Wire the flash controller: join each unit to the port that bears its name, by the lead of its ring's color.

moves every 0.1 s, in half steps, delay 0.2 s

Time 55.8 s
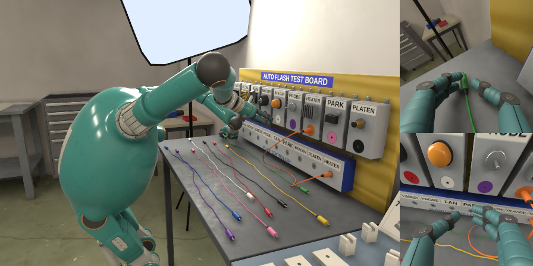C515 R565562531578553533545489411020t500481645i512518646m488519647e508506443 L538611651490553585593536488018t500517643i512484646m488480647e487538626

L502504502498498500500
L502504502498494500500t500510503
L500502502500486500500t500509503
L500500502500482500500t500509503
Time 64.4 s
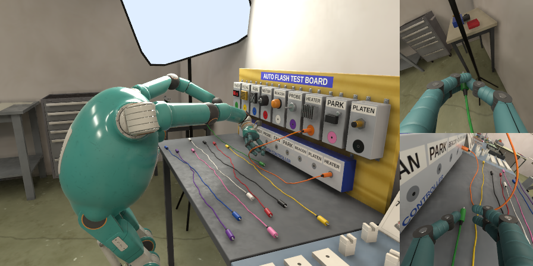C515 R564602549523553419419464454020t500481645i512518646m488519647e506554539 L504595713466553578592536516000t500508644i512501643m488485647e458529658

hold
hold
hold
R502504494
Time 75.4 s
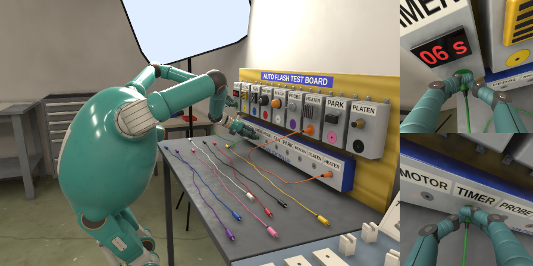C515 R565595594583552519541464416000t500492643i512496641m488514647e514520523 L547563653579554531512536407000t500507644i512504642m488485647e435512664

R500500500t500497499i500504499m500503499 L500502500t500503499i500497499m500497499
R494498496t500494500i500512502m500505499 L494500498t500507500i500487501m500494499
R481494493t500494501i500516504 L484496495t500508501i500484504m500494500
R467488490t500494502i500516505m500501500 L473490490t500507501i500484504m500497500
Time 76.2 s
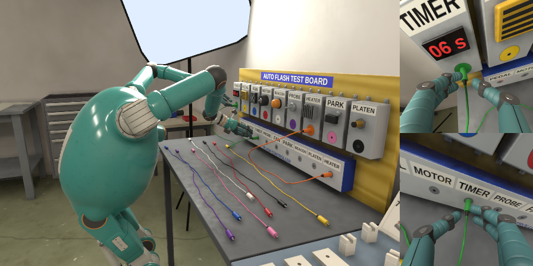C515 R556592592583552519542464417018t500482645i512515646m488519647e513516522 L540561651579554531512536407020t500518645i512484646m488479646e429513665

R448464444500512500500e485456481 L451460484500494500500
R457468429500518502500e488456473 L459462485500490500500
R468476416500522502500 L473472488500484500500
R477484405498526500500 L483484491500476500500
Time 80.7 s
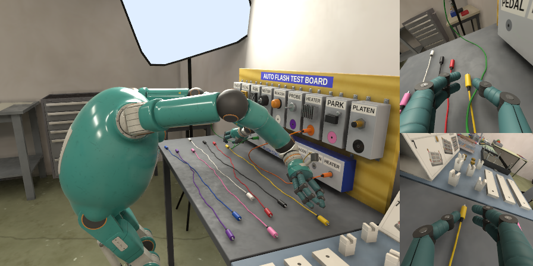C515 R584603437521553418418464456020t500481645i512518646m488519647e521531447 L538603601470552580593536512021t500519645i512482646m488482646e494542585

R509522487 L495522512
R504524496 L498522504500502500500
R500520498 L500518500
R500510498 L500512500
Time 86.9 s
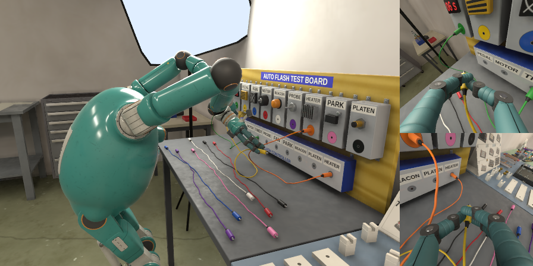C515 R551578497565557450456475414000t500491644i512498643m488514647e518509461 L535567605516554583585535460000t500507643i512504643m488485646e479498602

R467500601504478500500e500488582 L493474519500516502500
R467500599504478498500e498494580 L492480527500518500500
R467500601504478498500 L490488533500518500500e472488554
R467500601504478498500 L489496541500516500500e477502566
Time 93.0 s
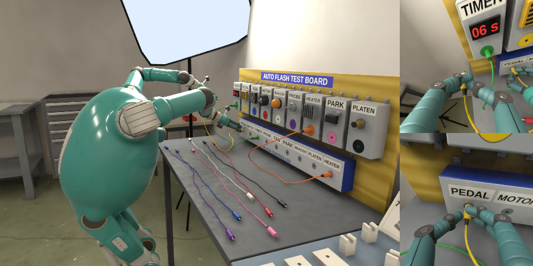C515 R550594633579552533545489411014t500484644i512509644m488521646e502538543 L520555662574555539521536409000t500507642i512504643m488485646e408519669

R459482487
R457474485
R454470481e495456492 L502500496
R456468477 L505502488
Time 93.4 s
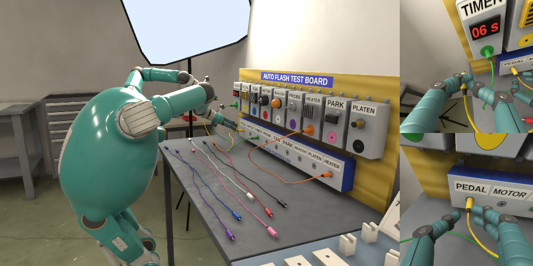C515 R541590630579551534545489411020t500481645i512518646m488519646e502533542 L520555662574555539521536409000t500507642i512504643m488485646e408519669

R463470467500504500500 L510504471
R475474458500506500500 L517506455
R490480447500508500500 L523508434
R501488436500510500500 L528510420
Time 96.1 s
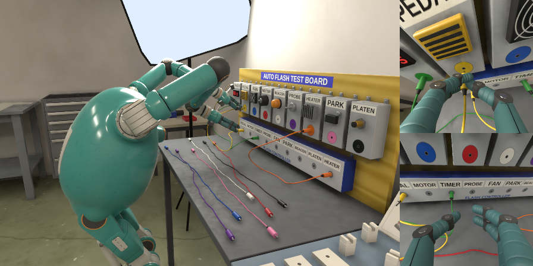C515 R539579576585551512520489403020t500481645i512518646m488519646e515508511 L551563626574555538521535409000t500507642i512504643m488485646e454508651

L508500503
L510500501
L510502503
L510502505
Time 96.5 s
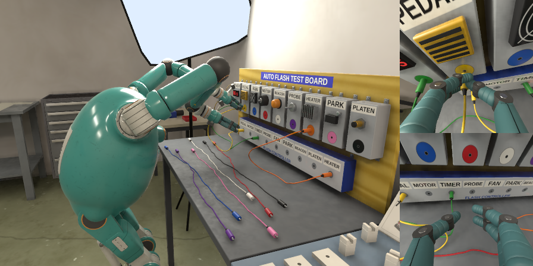C515 R539579576585551512520489403020t500481645i512518646m488519646e515508511 L553563627575554538522535409000t500507642i512504643m488485646e455508651

L510502505
L512502505
L515502507
L519500509
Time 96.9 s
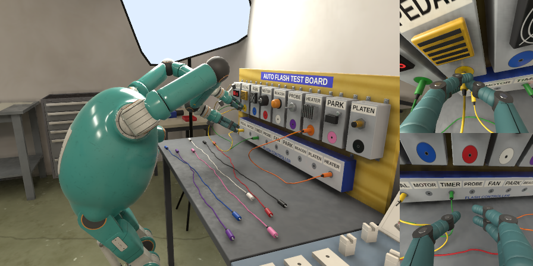C515 R538579575585551512520489403020t500481645i512518646m488519646e515508511 L553563627575555538522535409000t500506642i512504643m488485646e455508651

L523502508
L523504510
L519504509
L519502511
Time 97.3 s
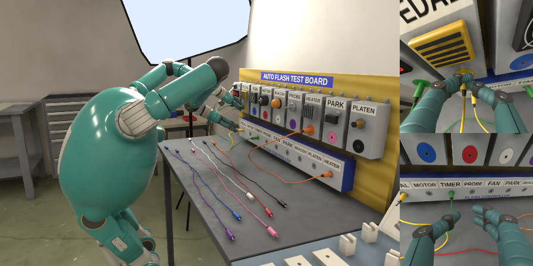C515 R538579575585551512520489403020t500481645i512518646m488519646e515508511 L555563628574555538521535409000t500506642i512504643m488485646e456509651

hold
L519504511502500498500
Le504494494
hold
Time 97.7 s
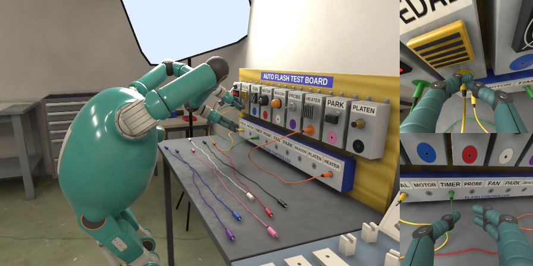C515 R538579575585551512520489403020t500481645i512518646m488519646e515508511 L555563628574555538522535409000t500506642i512504643m488485646e457509650

hold
L508502505500500500500t500482490i500512493m500521492
L502500502t500494497i500504498m500507498
L502502502t500501500i500499500m500499500
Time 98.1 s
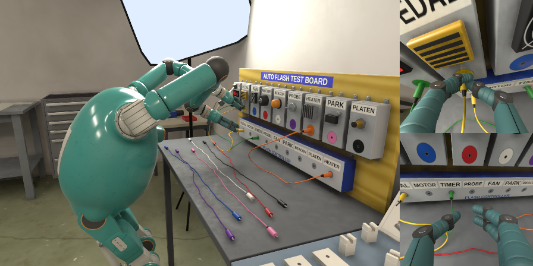C515 R538579575585551512520489403020t500481645i512518646m488519646e515508511 L555563628574555539522535409000t500506642i512504643m488485646e457508650

R502500500 L502502502t500502500i500498500m500498500
R501500492500502500500 L498500500t500503500i500498500m500497500
R501502484498504500500 L492498499t500503500i500497500m500497500
R502502468498510502500 L479494493t500506502i500484502m500495500
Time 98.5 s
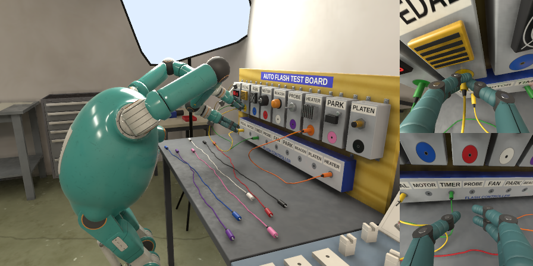C515 R539579575585551512520489403020t500481645i512518646m488519646e515508511 L555563628574555539522535409000t500509642i512501644m488482647e456507650

R502502450498516502500 L467490490t500507502i500483502m500498499
R503504434496520502500 L457480485t500507502i500485502m500501499
R504506419494524504500 L447470482500498500500t500505502i500491502m500503500
R506506413494526504500e506492467 L442460480500496500500
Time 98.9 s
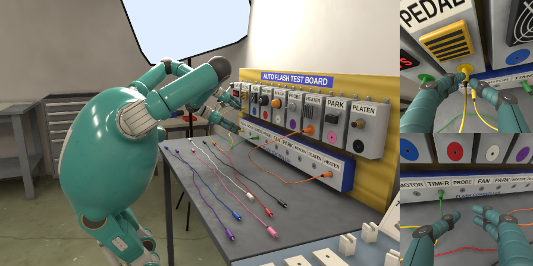C515 R539579566585553503512488401020t500481645i512518646m488519646e516507508 L549561626574555539522535409015t500515644i512488645m488479646e454507651

R505506411496528502500 L445458482500494500500t500502501
R503504412496528502500 L453462483500488502500
R505506409494528504500 L465470487500480502500
R507506409494528504500 L481484489500472500500e523472464
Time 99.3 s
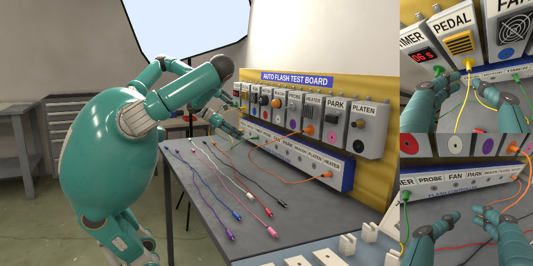C515 R540581547583554485492485401020t500481645i512518646m488519646e517506501 L537553622573554541525535410020t500519646i512482647m488481647e447503653

R505506409494528504500e497484462 L492496495500466500500
R505508411494528504500e492476467 L496502496500464500500
R506508413494528504500e495484462 L498502498500462500500
R505512411494528504500 L498506498502460500500
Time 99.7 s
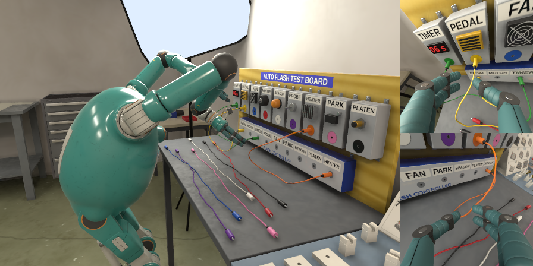C515 R541582526576556466473480406020t500481645i512518646m488519646e519505491 L533550621562554556544535417021t500519646i512482647m488482647e451497646

R507514411496528502500 L500506496502462500500
R507518411496528504500 L494512496500462500500
R505522411494528504500 L486520499500464500500
R506522413494528502500 L474534500500466500500e532508466
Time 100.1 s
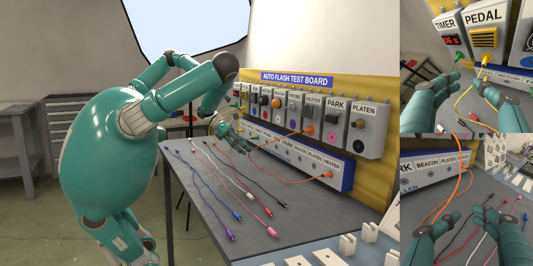C515 R542585507565557450455476414020t500481645i512518646m488519646e519504481 L532551621544554572566535434021t500519646i512482647m488482647e461496636

R506522413494528502500e500514452 L462548501500466500500e525500464
R508524413494528504500e498514450 L450562500500466500500e523498462
R508524413496526504500e498524442 L440572500500466500500e523502464
R505524411494526504500e497528438 L434582503500468502500e526518478
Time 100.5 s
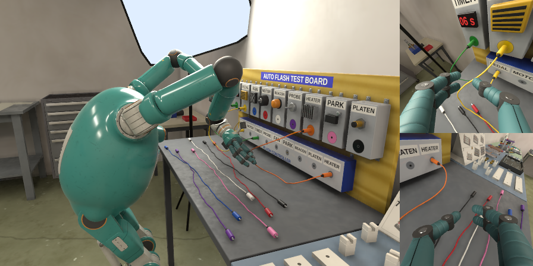C515 R543589487551556435438471427020t500481645i512518646m488519646e520508469 L525559621523554581581535453021t500519646i512482647m488482647e468497628

R507522411494528502500 L432582501500468500500e529524480
R510524415494528502500 L432582501500468500500e528524478
R512524423496524502500 L434582503500468500500e529532486
R523526436496520502500 L438582505500468500500e530544498
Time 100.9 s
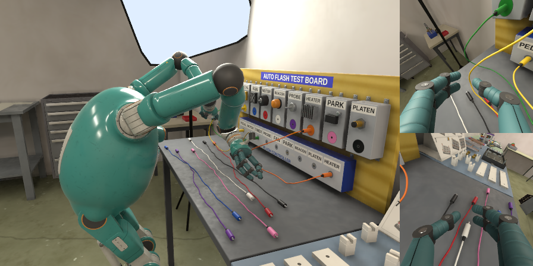C515 R545595467535555424425467442020t500481645i512518646m488519646e519513457 L509577621503553585590536475021t500519646i512482647m488482647e474500622

R535526455498516502500 L446580506500470500500e528548502
R547526479498510502500 L471572510498476500500
R556520498 L495560514498482500500
R555514514500502500500 L521544516500488500500
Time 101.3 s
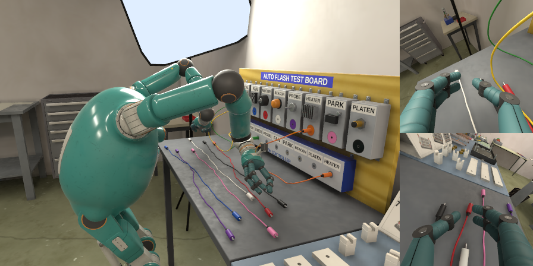C515 R551600455522554419418465454020t500481645i512518646m488519646e518518451 L496595623484553583593536496021t500519646i512482647m488482647e480508620

R548508523 L537530513
R534504526 L540514503
R520500525 L536504495
R506496522 L525498488
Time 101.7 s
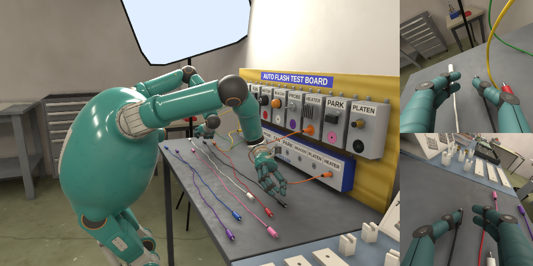C515 R562603458521553418418464456020t500481645i512518646m488519646e522522456 L501603625477553582593536503021t500519646i512482647m488482647e484517620

R497494518 L513496483
R495496512 L503496486
R496498506 L499496490
R498500502
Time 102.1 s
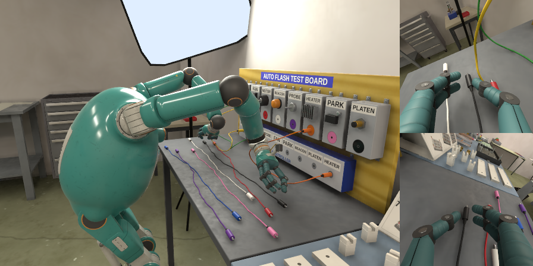C515 R563602462521553418418464456020t500481645i512518646m488519646e524522460 L506603623478553582593536503021t500519646i512482647m488482647e486519617

hold
hold
R500504494 L500504506500496500500
R501508488500498500500 L501508514500494500500
R501516480 L499514520500492500500
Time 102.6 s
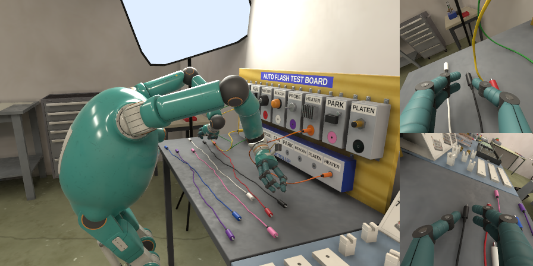C515 R562602463521553418418464456020t500481645i512518646m488519646e524522461 L506603622478553582593536502021t500519646i512482647m488482647e486519617

R502522476500498500500 L498520522500490500500
R503526482498498498500 L499524518500492500500
R501526490 L501524510
R500520498e504518496 L500520502
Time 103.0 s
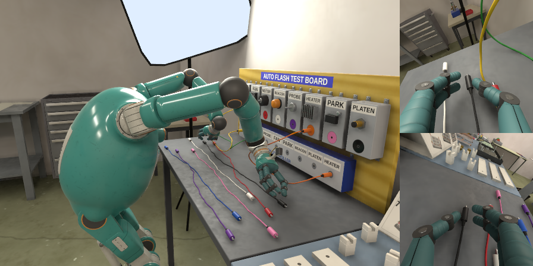C515 R563606459522553418418464455020t500481645i512518646m488519646e523523458 L505605626473553580593536508021t500519646i512482647m488482647e486522619

R500512500e501516490 L500512500
L500506500
Rt500499501 Lt500501500
Rt500498501
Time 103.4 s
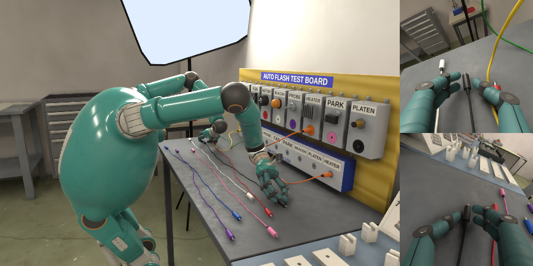C515 R563610458523552418418465454020t500481645i512518646m488519646e524527458 L505609627472553580593535510020t500519645i512482647m488482647e487525619

hold
R500504498t500502501i500496500m500497500 Lt500497500i500504500m500505500
R500506496502500504500t500503500m500496500 L500508502498500504500t500496500i500505500
R500510494t500504500i500495500m500496500 L500510504t500496500i500505500m500505500
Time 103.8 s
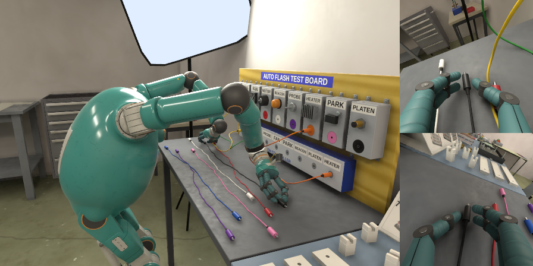C515 R563610458523552418418465455020t500482645i512518646m488519646e524527458 L505609627472553580593535509020t500518645i512482647m488482647e487525619

R500512496t500504500i500495500m500496500 L500512502t500497501i500505500m500506500
R500512498t500502501i500495500m500496500 L500514502t500497501i500505500m500506500
R500514498t500502501i500495500m500501500 L498516502t500499501i500505500m500501500
R498516496t500496501i500495500 L498516502t500503501i500506500
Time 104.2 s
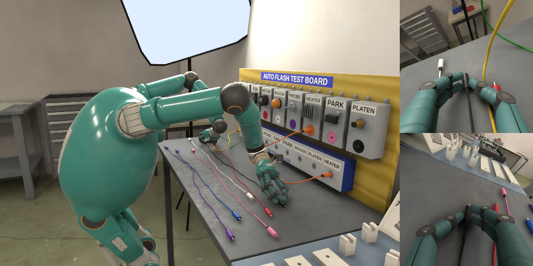C515 R563610458523553418418465454010t500487644i512513646m488515646e524528457 L506610627472554580593535509009t500512645i512487647m488486647e487525619

Ri500495500 L498516502i500506500
Ri500495500 Li500506500
Rt500503500i500496498m500495499 Li500506500m500502499
Rt500515494i500488494m500485495 Lt500495498i500504498m500507497
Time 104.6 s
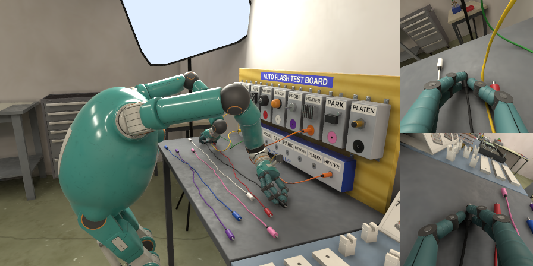C515 R564611458523553418418465454006t500490643i512508647m488517647e524528458 L506610627473554580594534509004t500510645i512493647m488485648e487525620

Rt500526486i500480488m500477490 Lt500483492i500512493m500517493
Rt500526483i500480488m500475488 Lt500473484i500520487m500526488
Rt500525484m500474488 Lt500472481i500521486m500529485
Ri500486492 Li500519488
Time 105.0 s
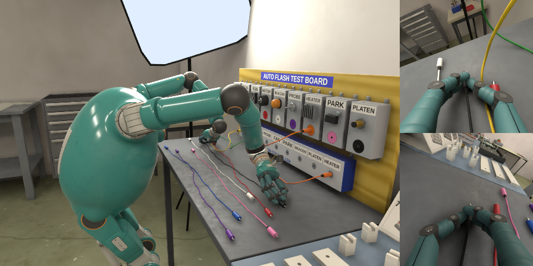C515 R563611457523552418419464454000t500493643i512500643m488516646e525528458 L506611627473555579594533509000t500508644i512499645m488485647e487525620

Rt500523485 Lt500474483
hold
hold
hold
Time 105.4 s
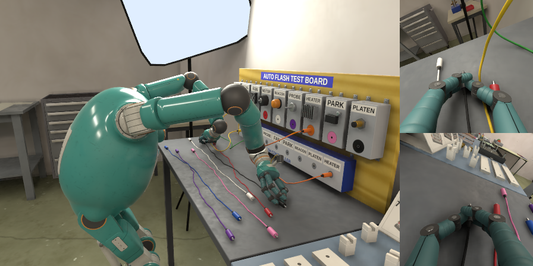C515 R563611457523553418419464454000t500495642i512498642m488516646e525528458 L506611627473554579594534509000t500505643i512503643m488485647e487525620

hold
R498512498
R498510498 L496510502
R498504498 L496506502
R496494498 L496496500
R492482501 L496484498
R484466503t500521487i500488493m500475489 L491470491
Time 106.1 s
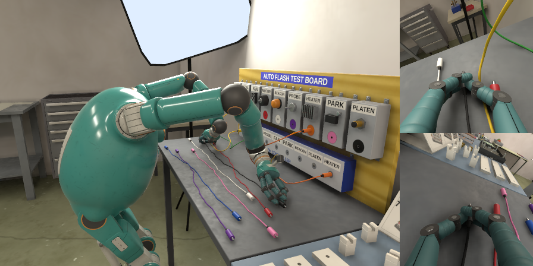C515 R563611457522553418419464454000t500495642i512498642m488516646e524528458 L506611627473554579594534509000t500505643i512503643m488485647e487525620

R474460506t500516492i500492496m500479492 L485462483t500479487i500513492m500526488
R460460505t500510495i500496498m500484494 L476460474t500485492i500509495m500521491
R446462504t500507497i500498499m500486495 L466460468t500490496i500505498m500516494
R436464503t500508496 L457462463i500505498e491462487
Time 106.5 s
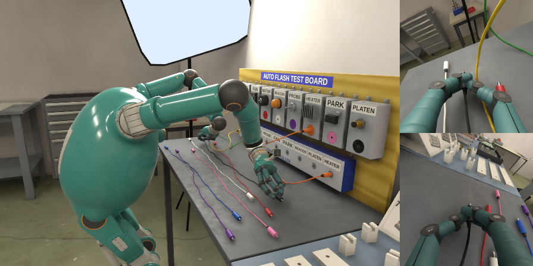C515 R560604458523554419419464454000t500495642i512498642m488517647e522524454 L504605625472553580593536509000t500505643i512503643m488485648e486521620

R434468501t500510495i500496498 L455466461
R448478500t500511495 L464476469
R468488498t500514493i500493496m500483493 L477488482t500488494
R486494501t500513494i500494497 L489494493
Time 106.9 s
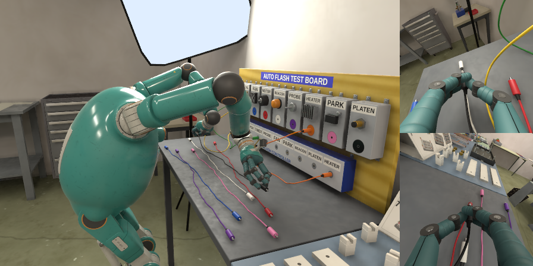C515 R547596459523554419419465454000t500494643i512500643m488517647e518518449 L495596618472553580593536509000t500507644i512501644m488485648e483513617

Rt500509496i500496498m500486495
hold
hold
Rt500510495
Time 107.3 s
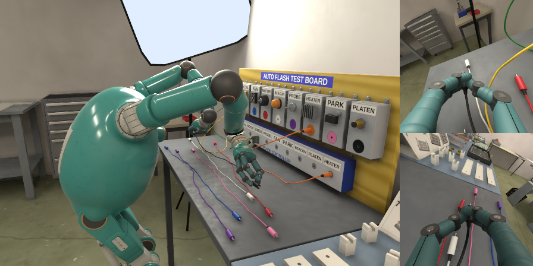C515 R542594458523553419419464454000t500494643i512500643m488517647e517517448 L492594615471553580593536509000t500507644i512501644m488485648e483511617

hold
R500502500 L502504498
hold
hold
R500502500
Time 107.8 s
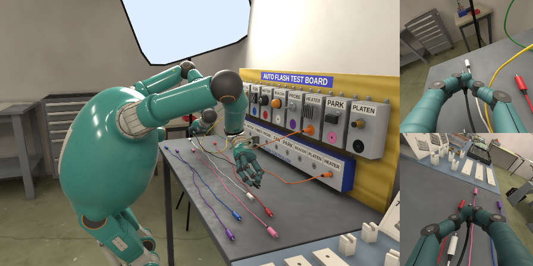C515 R542594458522553418419464454000t500494643i512500643m488517647e517518448 L492594615471553580593536509000t500507644i512501644m488485648e483512617

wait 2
B499497500
B498493500
B496488500
B495484500
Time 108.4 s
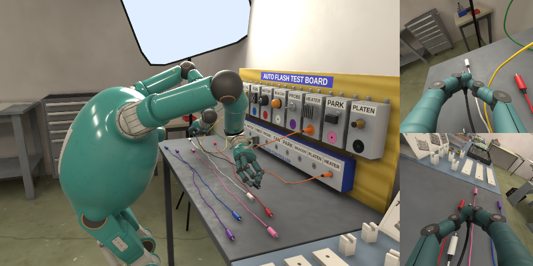C515 R542594458522553418419464454000t500494643i512500643m488517647e517518447 L492595615471553580593536509000t500507644i512501644m488485648e483512616

B494479500
B493475500
B491472500
B490469499
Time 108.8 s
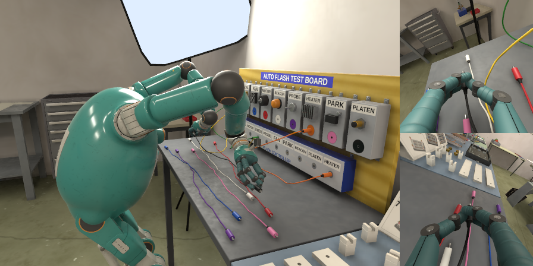C515 R542594451522553418419464454000t500494643i512500643m488517647e517518440 L492594608471553580593536509000t500507644i512501644m488485648e483512609

B490467499
B489465500
B489464500
B489463500
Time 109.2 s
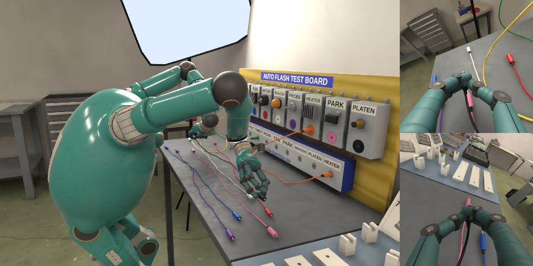C515 R542594437522553418419464454000t500494643i512500643m488517647e517518426 L492594593471553580593536509000t500507644i512501644m488485648e484512595

B489463500
B489464500
B489466499
B490468499
